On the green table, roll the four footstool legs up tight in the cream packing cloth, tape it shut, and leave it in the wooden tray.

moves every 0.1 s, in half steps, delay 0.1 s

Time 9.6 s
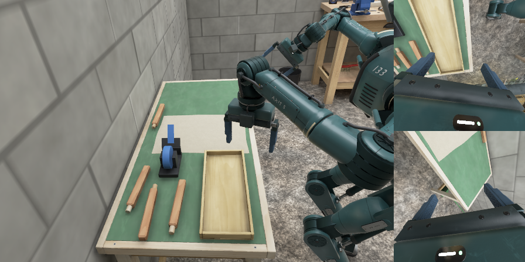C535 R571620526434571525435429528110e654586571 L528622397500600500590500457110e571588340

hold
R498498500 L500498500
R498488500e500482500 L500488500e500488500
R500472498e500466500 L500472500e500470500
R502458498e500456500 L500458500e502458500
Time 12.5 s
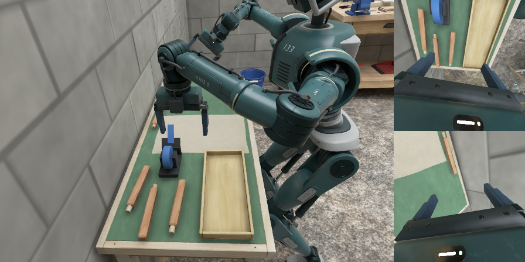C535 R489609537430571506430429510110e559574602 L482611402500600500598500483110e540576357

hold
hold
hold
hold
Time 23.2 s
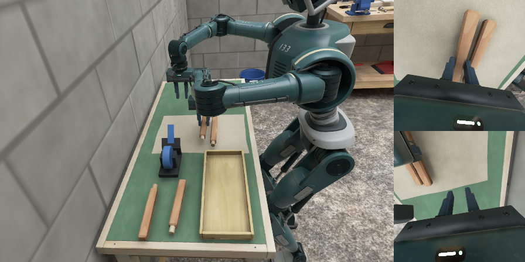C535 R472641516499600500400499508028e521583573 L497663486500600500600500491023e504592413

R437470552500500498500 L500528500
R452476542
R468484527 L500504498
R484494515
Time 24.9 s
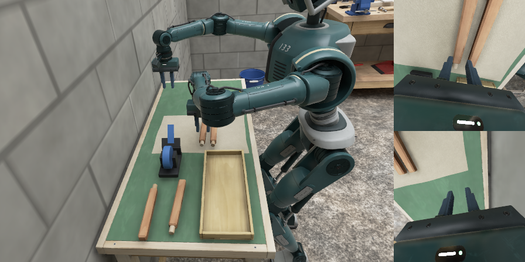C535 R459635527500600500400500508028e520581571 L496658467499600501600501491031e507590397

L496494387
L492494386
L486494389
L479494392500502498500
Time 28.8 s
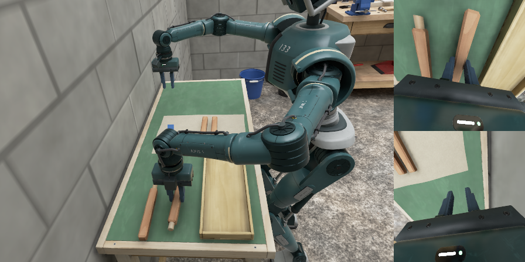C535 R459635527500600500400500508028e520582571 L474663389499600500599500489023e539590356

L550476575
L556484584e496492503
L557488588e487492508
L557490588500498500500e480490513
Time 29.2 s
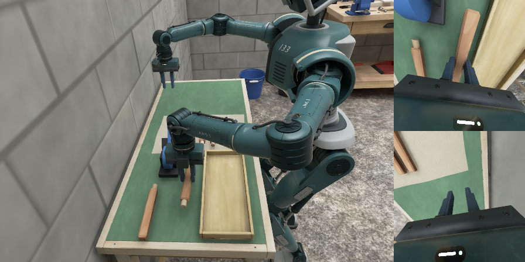C535 R459635527500600500400500508028e520582571 L482657401500600500599500490023e540589356

L559490588
L557488588
L557488588
L559490588
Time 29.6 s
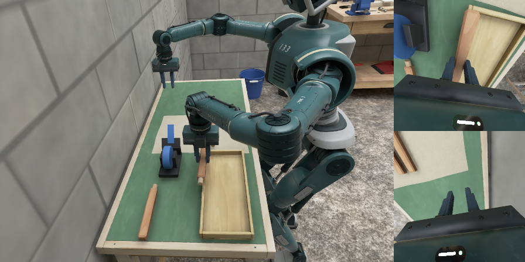C535 R459635527500600500400500508028e520582571 L496654423499600500600500491023e534587359

L559490588
L557488588500498500500e445488551
L554488583e445486561
L549490577e449490561
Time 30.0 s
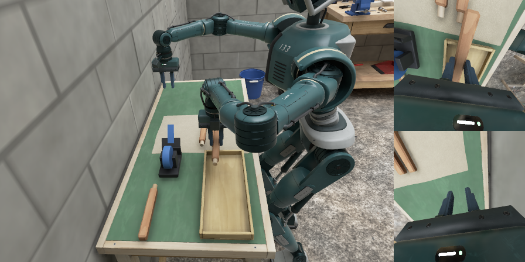C535 R459635527500600500400500508028e520582571 L509652441500600500600500491023e524586369

L537494557
L526496538502500500500
L513498520
hold
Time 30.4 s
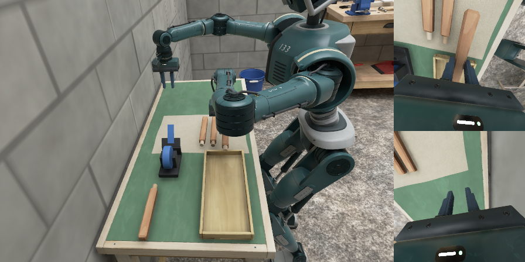C535 R459635527500600500400500508028e520582571 L517650453500600499600500492023e515585380

hold
hold
L490506526
L480512554
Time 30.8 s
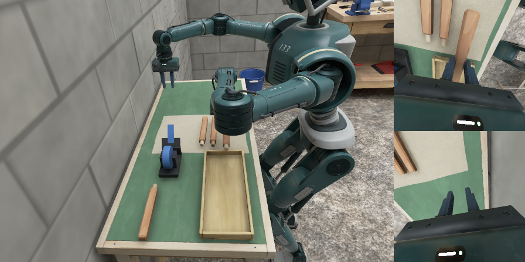C535 R459635527500600500400500508028e520582571 L518650455500600500600500492023e515585381

L474518577498500502500
L469520588
L468522594e467510596
L468522590e476510589
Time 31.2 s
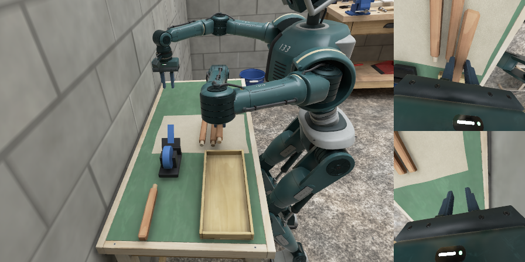C535 R459635527500600500400500508028e520582571 L512654472500600499600500492023e507587396

L475526571e483518570
L485528543e493516544
L493528519
L499524506
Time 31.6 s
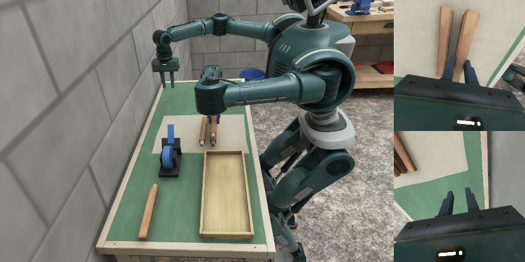C535 R459635527500600500400500508028e520582571 L507660485500600499600500492023e504590412

L500512500
L498502498500500500515
L500502498500500500508
hold
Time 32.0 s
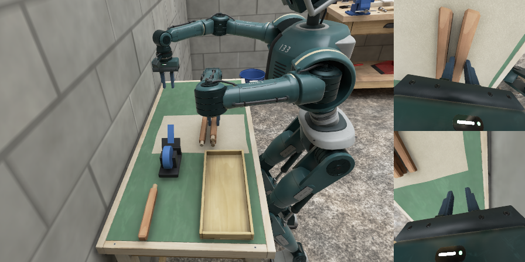C535 R459635527500600500400500508028e520582571 L507662486500600500600500492028e504592412

L500500500
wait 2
L500468498
L498442488
L494452452
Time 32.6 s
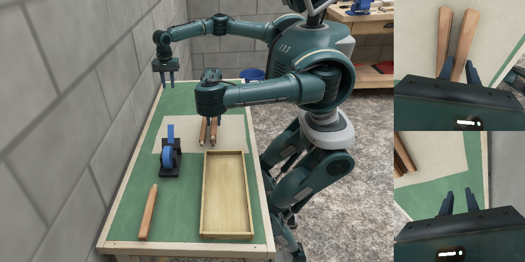C535 R459635527500600500400500508028e520582571 L507660486500600500600500492031e504591412

L490480414
L485496395
L485498391500498498513e539492399
Re500492498 L487500391e545492402
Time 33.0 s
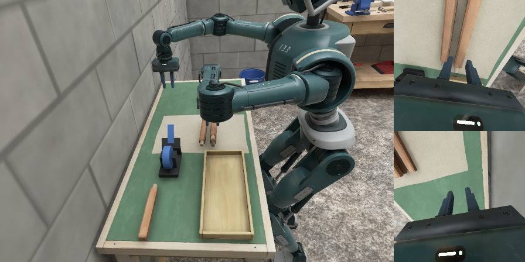C535 R459635527500600500400500508028e520582571 L505653470499600500600501492031e507587396

L487500391
L481502392
L475502395
L466500400
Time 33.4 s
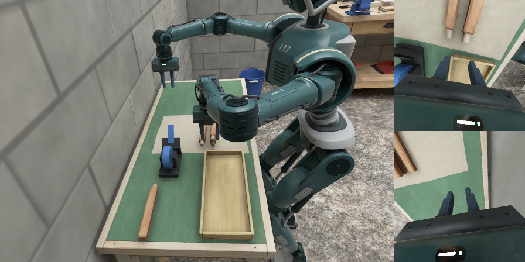C535 R459635527500600500400500508028e520581571 L501653447500600501600501493044e519587375

L456500404500498498500
L447500407e544494461
L439500410
L432498418
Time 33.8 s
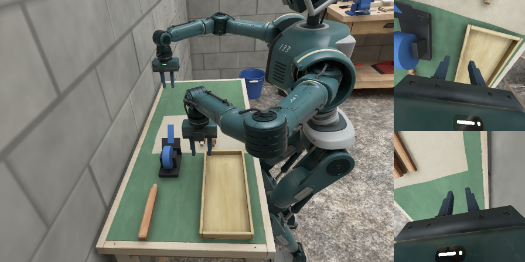C535 R459635527500600500400500508028e520581571 L492654426500600501600500493044e531587362

L427500421
L425500421
L427500423
L425498423
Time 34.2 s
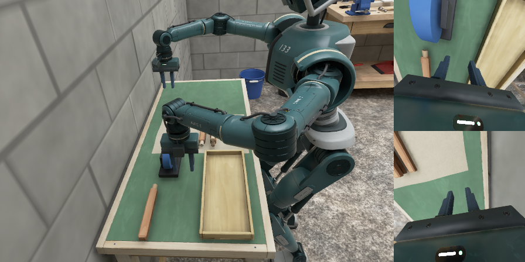C535 R459635527500600500400500508028e520581571 L477654408500600500600500493044e534588360

L423498423
L428500428500498500500e473498522
L434500431e472498525
L447498448e477502522
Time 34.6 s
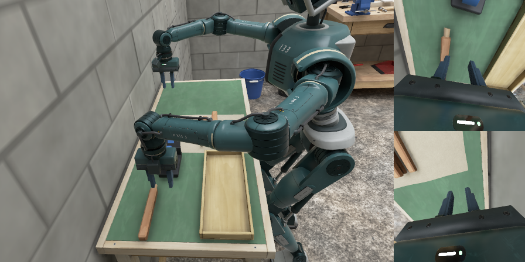C535 R459635527500600500400500508028e520581571 L461654391501600500600499494044e530588363

L464500465e482504517
L479500481e488502512
Le497496505
hold
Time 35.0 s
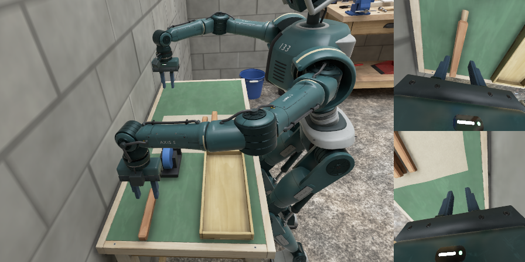C535 R459635527500600500400500508028e520581571 L453653383500600500600500494044e525589367

hold
L498522500
L494546499500498500500
L493558497
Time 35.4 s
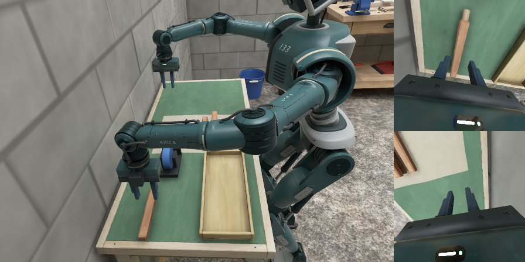C535 R459635527500600500400500508028e520581571 L453655383500600500600500494044e525589367

L493552497500498500500
L496542499
L498532500
L500518500
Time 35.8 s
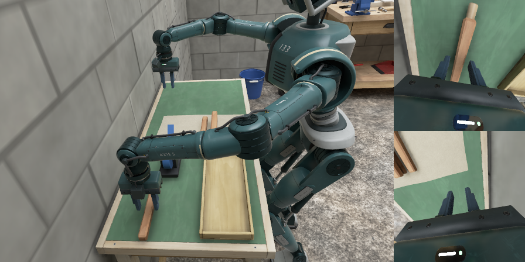C535 R459635527500600500400500508028e520581571 L451666382500600500600500496044e523594370

hold
hold
L500498500500500500460
L500498500500500500460
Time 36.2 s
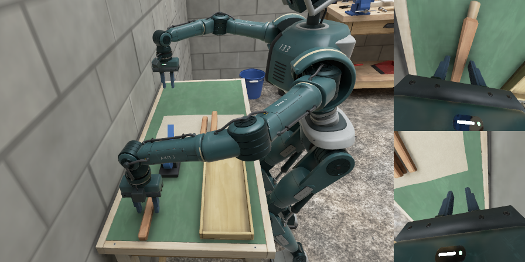C535 R459635527500600500400500508028e520581571 L451668382500600500600500496044e523595370

L500500500500500500460
L500500500500500500466
hold
hold
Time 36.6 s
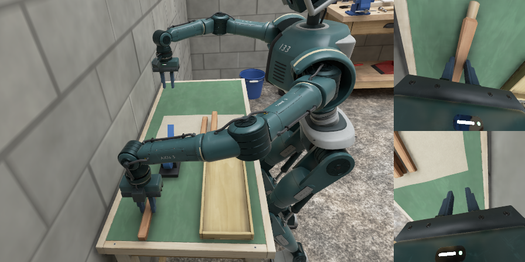C535 R459635527500600500400500508028e520581571 L451668382500600500600500496023e523595370

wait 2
L500470500
L503438504
L514414514
L527410528e525458478
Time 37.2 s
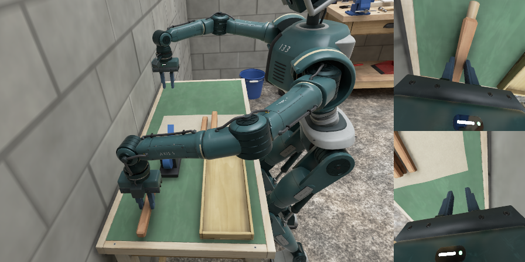C535 R459635527500600500400500508028e520581571 L451664382500600500600500496023e524592369

L539408538500500500500e526458476
L546414549e529464477
L556432560
L566452571
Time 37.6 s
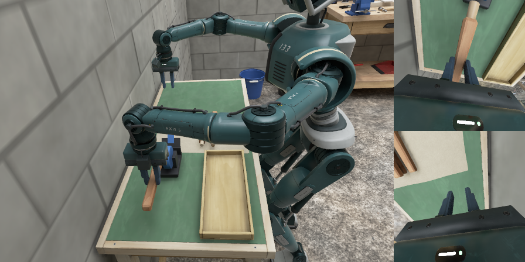C535 R459635527500600500400500508028e520581571 L459643390499600500600501496023e529584364

L573472577500502500500
L578488581
L580498582500502498500
L578502583e498494502
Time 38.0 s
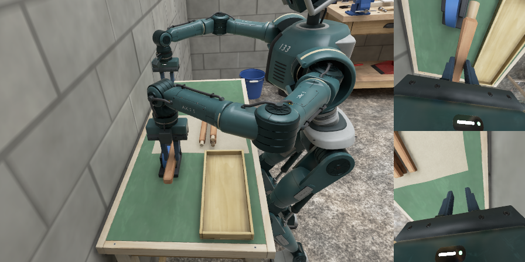C535 R459635527500600500400500508028e520581571 L474636406499600500600501495023e534582360

L578502585e493488507
L578502583502502500500
L576502583
L576504585
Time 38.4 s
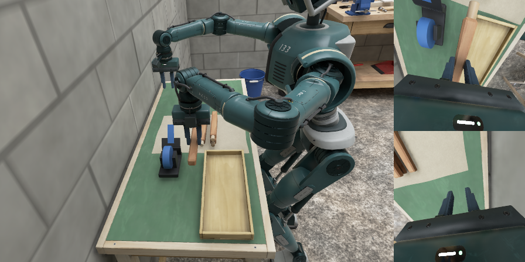C535 R459635527500600500400500508028e520581571 L491636423499600499600501494023e533580361

L576512583500502498500
L575522579
L568542572e455504546
L557556564502502500500e457508547
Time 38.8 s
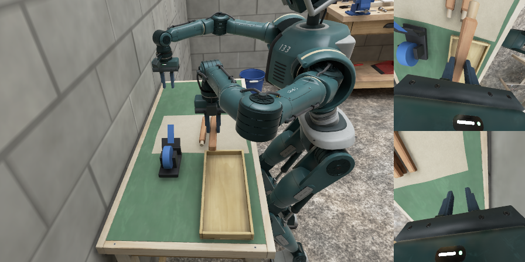C535 R459635527500600500400500508028e520581571 L507638441500600499600500493023e525580368

L546556549e464518540
L532542533e474520530
L517522516
hold
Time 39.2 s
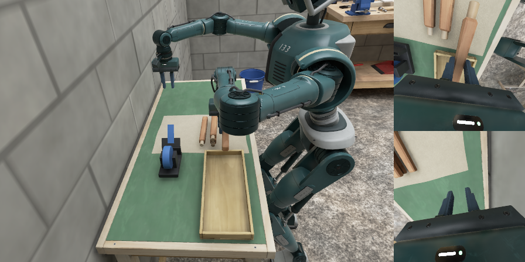C535 R459635527500600500400500508028e520581571 L517649451500600500600500492023e518583377

L500500502
hold
L497500505
L483502523
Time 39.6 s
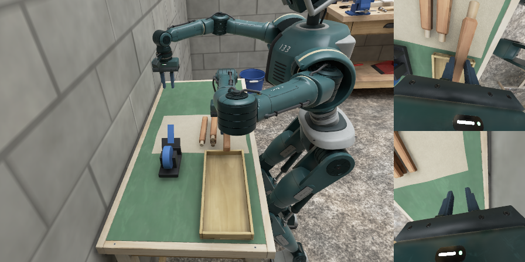C535 R459635527500600500400500508028e520581571 L518650452500600500600500492023e517583378

L469504547
L455506572
L447508585500500502500
L444508592
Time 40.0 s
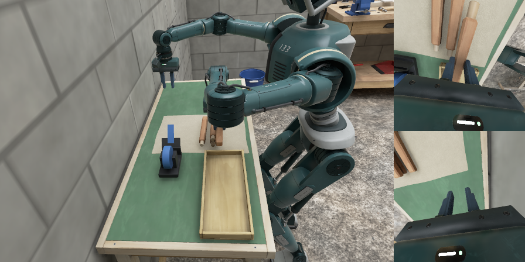C535 R459635527500600500400500508028e520581571 L510651464501600500600499492023e511584387

L444508592e469506596
L447510587e477502587
L453516576
L469530547
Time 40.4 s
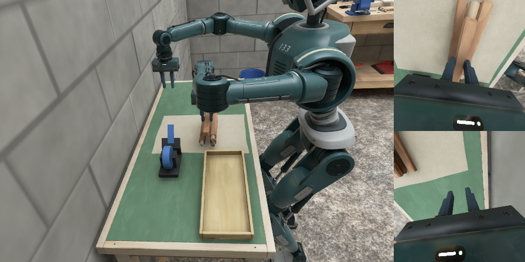C535 R459635527500600500400500508028e520581571 L499653483500600500600500492023e505585407

L485542521
L496540503
L500528500
L500512500
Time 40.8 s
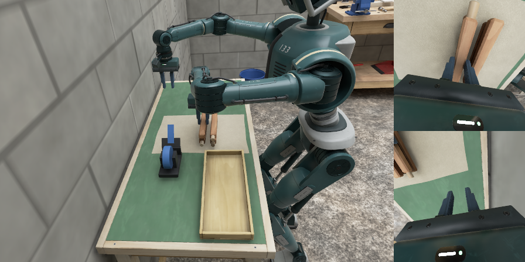C535 R459635527500600500400500508028e520581571 L496661487500600500600500492023e503590414

L500504500500500500515
L500502498498500500508
hold
hold
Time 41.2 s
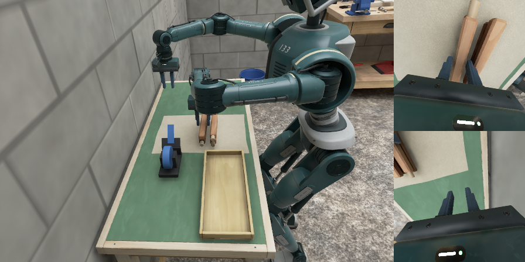C535 R459635527500600500400500508028e520581571 L496662487500600500600500492031e503591414

L500500500
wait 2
L500486500
L500472500
L502468500
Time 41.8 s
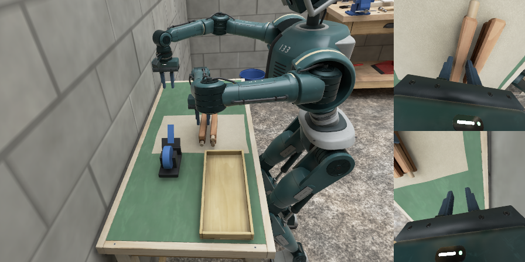C535 R459635527500600500400500508028e520581571 L496661487500600500600500492031e503590414

L504474499
L506484499
L510494498500500500540
L514498500500500500540
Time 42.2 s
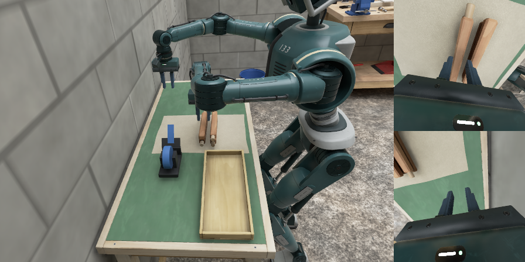C535 R459635527500600500400500508028e520581571 L497655487500600500600500492031e503588413

L516498499500500500540
L514500498500500500540
L514506498500500500536
L510518498
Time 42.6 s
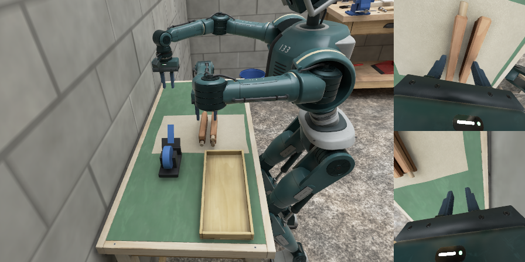C535 R459635527500600500400500508028e520581571 L500655487499600500600501492060e504588413

L508528499
L504540499e499512504
L502544500
L498544500
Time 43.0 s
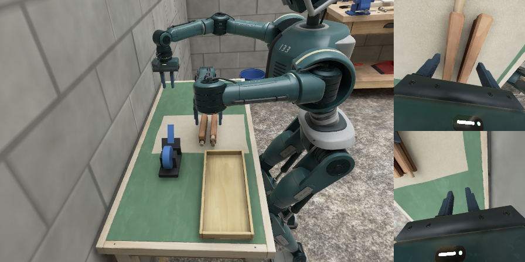C535 R459635527500600500400500508028e520581571 L502662486500600500600500492087e503590413

L500538500
L500522500
hold
hold
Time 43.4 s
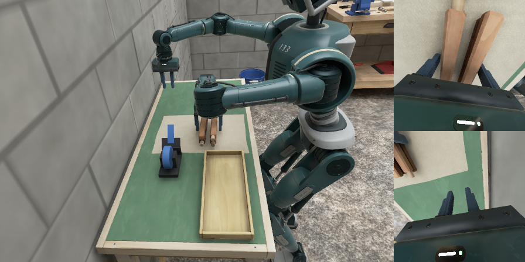C535 R459635527500600500400500508028e520581571 L502668486500600500600500492087e503594414

L498498500500500500460
L498500500500500500460
L500500500500500500461
hold
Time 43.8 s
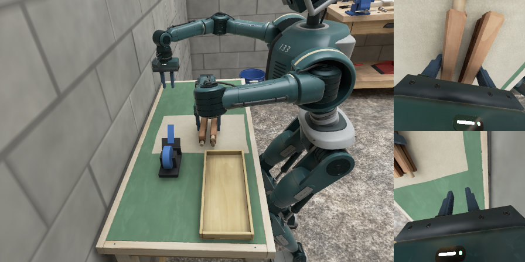C535 R459635527500600500400500508028e520581571 L502668486500600500600500492070e503594414

hold
hold
hold
hold
L500500500500500500510
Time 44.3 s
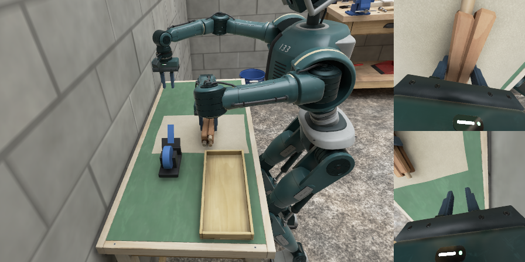C535 R459635527500600500400500508028e520581571 L502668486500600500600500492048e503594414

hold
hold
hold
hold
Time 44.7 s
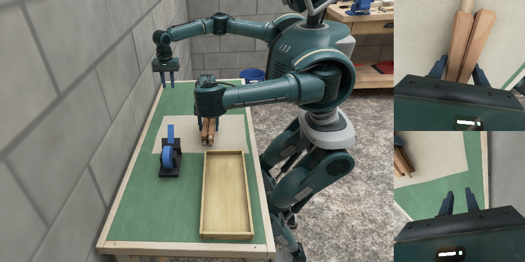C535 R459635527500600500400500508028e520581571 L502668486500600500600500492058e503594414

hold
R494518485 L500474500
R485538468 L500448500
R478558453 L498432498
R473564448 L489434498
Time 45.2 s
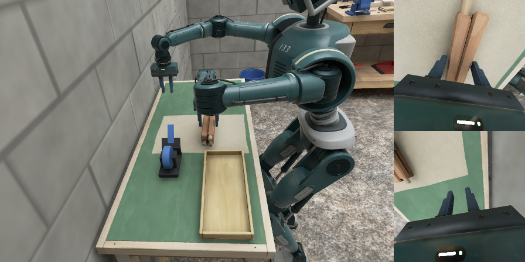C535 R457640523500600500400500508028e519583567 L502661486500600500600500492058e503591413

R473568448 L458456490
R474562449 L424486480
R479550459 L407502474e502500488
R485536470 L405508475500500498470e500500500
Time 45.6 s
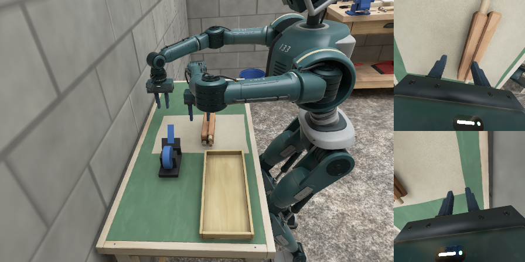C535 R451654512500600500400500508028e514591555 L491654483500600500600500492058e504587411

R492518485 L403508477
R497506496 L405508477
L405508475
L407508476
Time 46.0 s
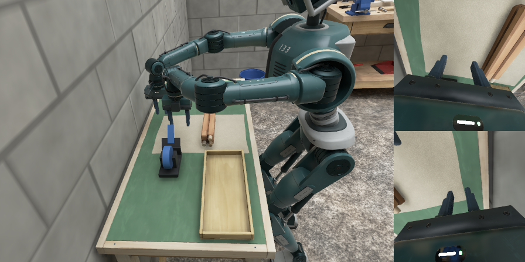C535 R450658509500600500400500508028e513594549 L470656478501600500600499492053e504589412

L409506478
L416506479
L435506484
L456504491
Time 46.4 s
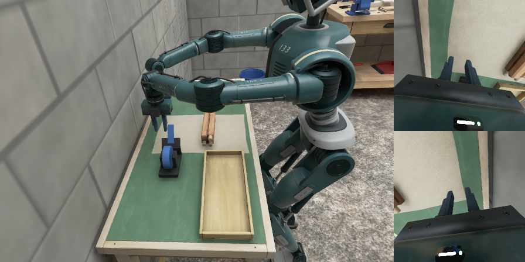C535 R450658509500600500400500508028e513594549 L451657473501600500600499492028e503592419

L477502496
hold
hold
hold
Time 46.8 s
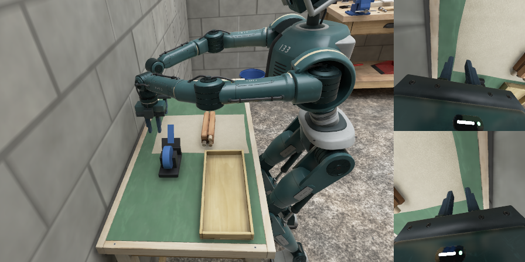C535 R450658509500600500400500508028e513594549 L447658472500600500600500492028e503593423

R500526500 L498526500e501506506
R500550500 L496550501
R500556500 L496554501
R500544500 L498542500502500500500
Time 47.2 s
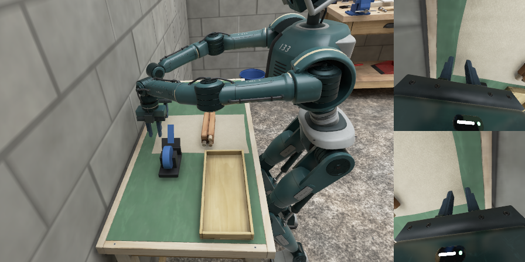C535 R450664509500600500400500508028e513596548 L446665472500600499600500492028e503595425

R502534500 L498532500
R502526500 L500526500
R500516500 L500514500
L500506500
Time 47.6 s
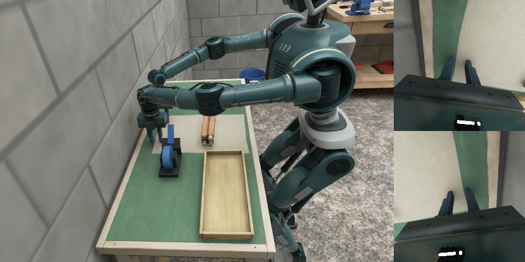C535 R450670509500600500400500508028e513601547 L446671472500600500600500492028e504600426

hold
R500508500500500500472 L498502500500500500472
hold
hold
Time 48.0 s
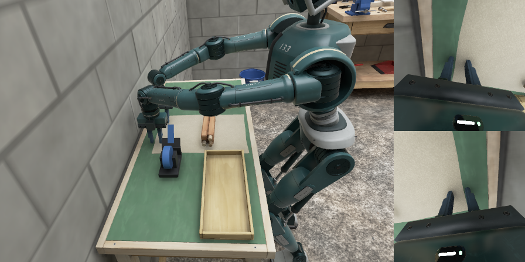C535 R450670509500600500400500508024e513601547 L446671472500600500600500492023e504600426

hold
hold
hold
hold
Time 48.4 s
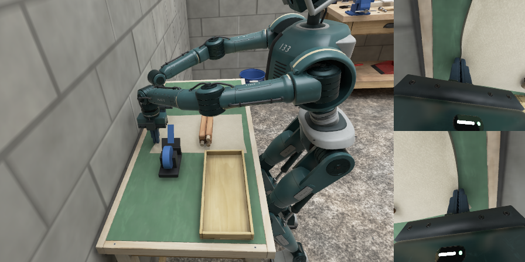C535 R450670509500600500400500508002e513601547 L446671472500600500600500492002e504600426

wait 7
R512478500e501478522 L514476500
R528450500e500460540 L532448497
R550432496 L556434495
R572438495 L574442494
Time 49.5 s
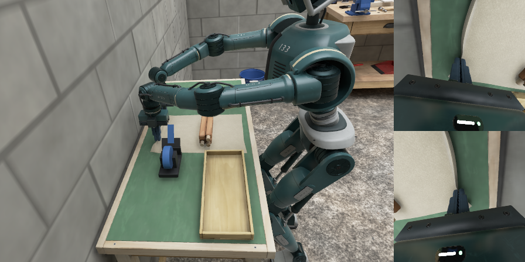C535 R452665509500600500400500508002e513597551 L449666472499600500600501492002e503597421

R586452494 L586458492e505462432
R596464493 L596466491
R596466491 L596468491
R592460491e518472540 L592462493
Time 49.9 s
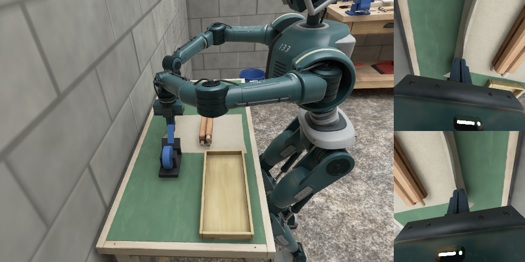C535 R470655507499600500400499508002e517589565 L467656470499600500600501492002e505589406

R590448492e520464537 L588450494498500498500
R586442494e519466529 L584444493e512462472
R584442495e516468526 L582444493e514462473
R586446492e515470520 L586448494e513466478
